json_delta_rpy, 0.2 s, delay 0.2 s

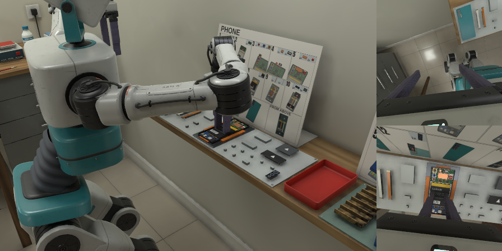R 445 -157 26, 0 0 -100, 17 -99 0, 30. L 235 281 218, 0 0 -100, 0 -100 0, 128. Base. Camera -87 -1009 569, 38 79 -47, 89 -45 -4

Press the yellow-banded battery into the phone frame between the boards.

{"right": {"position": {"x": 0.0, "y": -0.1, "z": -6.1}}}
